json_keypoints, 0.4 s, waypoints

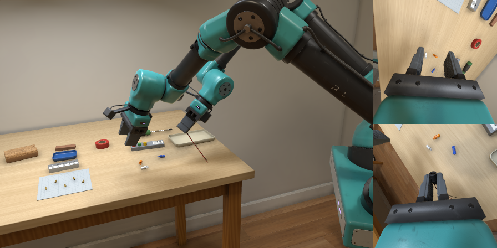R 650 -19 131, 56 37 -74, 15 -93 -34, 12. L 788 126 141, 43 0 -90, 69 -65 33, 46. Camera 299 997 535, 30 -89 -34, -95 -31 -3
{"right": {"points": [582.6, -62.8, 220.0, 647.9, -3.9, 136.7, 652.8, -33.9, 125.6]}, "left": {"points": [736.8, 126.4, 249.6, 811.1, 104.5, 152.1, 765.3, 147.3, 130.2]}}

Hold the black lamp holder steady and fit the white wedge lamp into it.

{"right": {"points": [577.6, -68.9, 218.8, 646.0, -8.4, 140.4, 649.0, -26.6, 131.6]}, "left": {"points": [740.9, 119.3, 241.6, 810.6, 98.5, 140.5, 763.9, 141.5, 121.3]}}
